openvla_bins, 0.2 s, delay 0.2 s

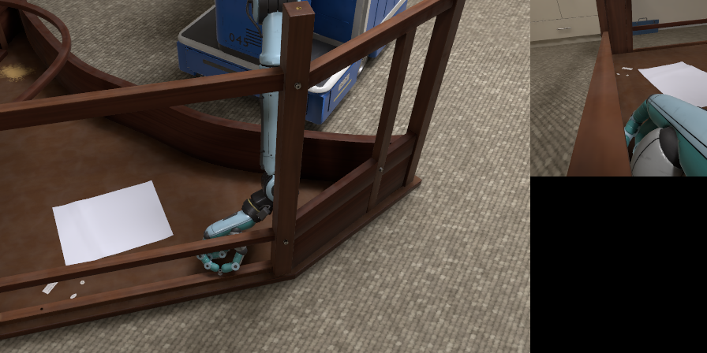R -113 237 1487, -9 99 14, -99 -10 7, 0, tips 20 43 128, 22 65 129, 8 52 76, -11 49 68, -26 49 61. Camera 1287, 2 -69 -72

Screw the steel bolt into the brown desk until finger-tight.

129 128 128 129 100 99 7 128 126 128 127 130 128 128 128 128 128 128 128 128 128 128
